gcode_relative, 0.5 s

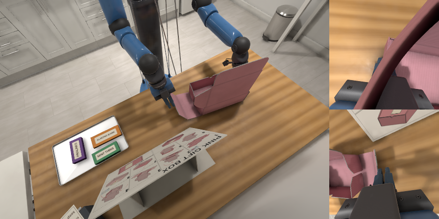R 487 -176 82, 37 17 -91, -12 -97 -23, 9. L 567 187 24, 48 -7 -88, -17 -99 -1, 13. Base. Camera 811 -344 692, -45 19 -87, 49 87 -6

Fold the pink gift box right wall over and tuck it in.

T1 G91 G1 X9.0 Y54.3 Z44.6 A-8.2 B1.2 C-1.9 S62.5
T2 G91 G1 X0.0 Y0.0 Z0.0 A0.0 B0.0 C0.0 S4.2
